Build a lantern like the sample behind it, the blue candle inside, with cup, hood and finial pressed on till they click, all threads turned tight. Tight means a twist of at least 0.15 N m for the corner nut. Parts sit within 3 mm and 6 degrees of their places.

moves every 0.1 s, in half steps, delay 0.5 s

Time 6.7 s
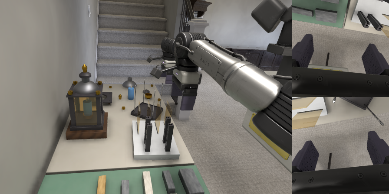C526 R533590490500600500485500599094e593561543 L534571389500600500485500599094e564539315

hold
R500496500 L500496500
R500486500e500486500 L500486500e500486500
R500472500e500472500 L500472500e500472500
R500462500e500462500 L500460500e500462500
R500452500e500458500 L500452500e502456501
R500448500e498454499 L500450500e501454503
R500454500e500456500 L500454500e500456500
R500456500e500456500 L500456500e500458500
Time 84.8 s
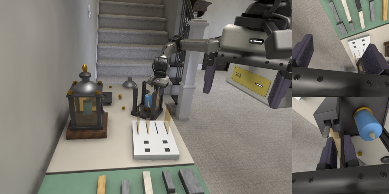C526 R525617501500600500410500543016e554555576 L543535325500600500409500542094e617517305

R466476400500466500500
R465494392500464500500
R465502392500462500500
R464506394498464499500
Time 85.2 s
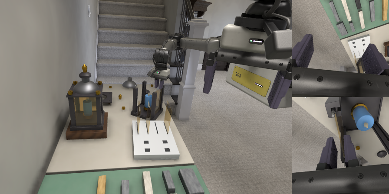C526 R524601499500600500408500540016e550550574 L543535325500600500409500542094e617517305

R468516400498466499500
R473530414499470502500
R482542446499482502500
R493546477499492502500
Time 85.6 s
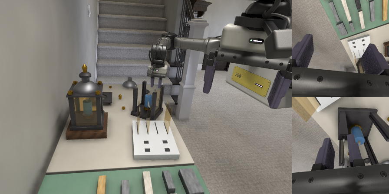C526 R517597477500600501401500515027e533550554 L543535325500600500409500542094e617517305

R499532497e500508496
hold
hold
hold
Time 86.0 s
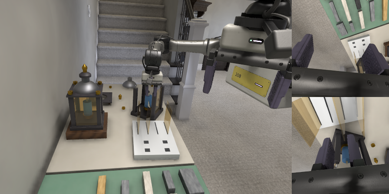C526 R511601457500600500400500491027e525554537 L543535324500600500409500542094e617517305

R500516500
R500534500
R502544501
R502544501
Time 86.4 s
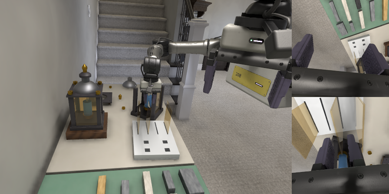C526 R510607456500600500401500490027e525555536 L543535325500600500409500542094e617516305

R499542502
R500534500500502500500
R500520500
hold
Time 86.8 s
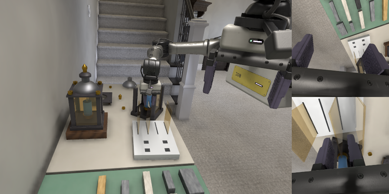C526 R510611456500600500401500490027e525558536 L543535325500600500409500542094e617516305

hold
R500498500500500500472
hold
hold
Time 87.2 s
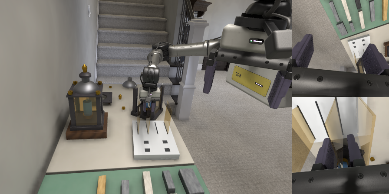C526 R510620456500600500400500491027e526562535 L543535325500600500409500542094e617516305

hold
hold
hold
hold
hold
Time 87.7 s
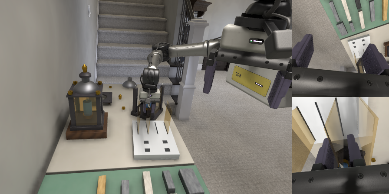C526 R510620456500600500400500491025e526562535 L543535325500600500409500542094e617516305

hold
hold
R500476500
R500448500
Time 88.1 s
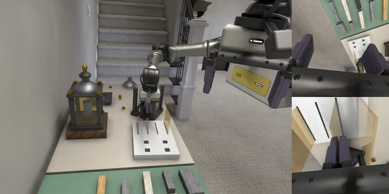C526 R510620456500600500400500491003e526562535 L543535325500600500409500542094e617516305

R498422504500498500500
R499408508500492500500
R497394523500482500500e502442521
R494386539500470500500e509436535
R488390561500454500500e519444550
R489400578501440498500e529454563 Le500502500
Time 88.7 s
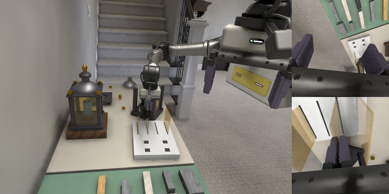C526 R510612456500600500400500491002e525558536 L543535325500600500409500542094e617516305

R488412591500428500500e539458570
R485424598500422500500
R486430601500422500500
R487440593500428500500
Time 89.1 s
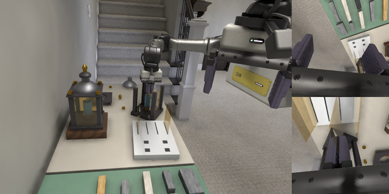C526 R509589462500600500404500473002e527546544 L543535324500600500409500542094e617517305

R491480564500450500500
R494518532502474501500
R498526510502488501500
hold
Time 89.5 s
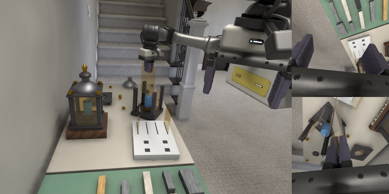C526 R507571482500600500431500428002e537539559 L543535325500600500409500542094e617517305

hold
hold
R500520500
R499536502
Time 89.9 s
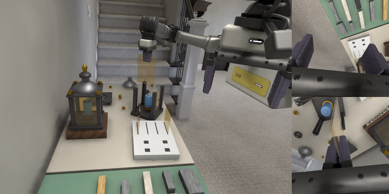C526 R505569494500600500457500410002e541540565 L543535325500600500409500542094e617517305

R501536503
R502524501
R500516500
R498512499
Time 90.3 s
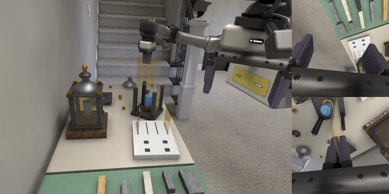C526 R505569494500600500458500409002e542540565 L543535325500600500409500542094e617517305

R500508500
hold
hold
hold
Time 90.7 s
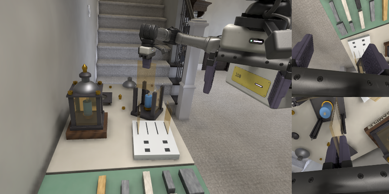C526 R505576494500600500458500409002e542543566 L543535325500600500409500542094e617517305

R502500501
R504494500
hold
R500498500
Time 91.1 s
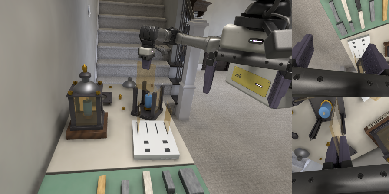C526 R505577494499600500458500409002e542543566 L543535325500600500409500542094e617517305

R500506500
R500510500
hold
R500502500
hold
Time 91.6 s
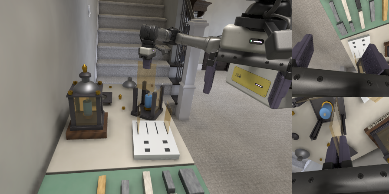C526 R505576494500600500458500409002e542543566 L543535325500600500409500542094e617517305

hold
R500522500e501502503
R500546500e502510501
R500568500e502522501
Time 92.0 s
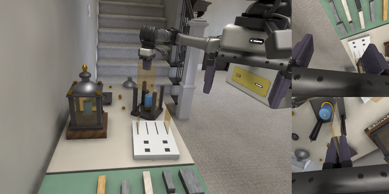C526 R505578494500600500458500409002e542543566 L543535325500600500409500542094e617517305

R499582502e505530504
R499588502e504532502
R498588499e501530498
R498586499e501530498
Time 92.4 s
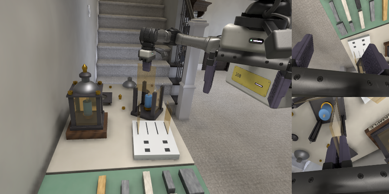C526 R505583494500600500458500409002e542544566 L543535325500600500409500542094e617516305

R497576501
R499556502
R500534500
R500522500
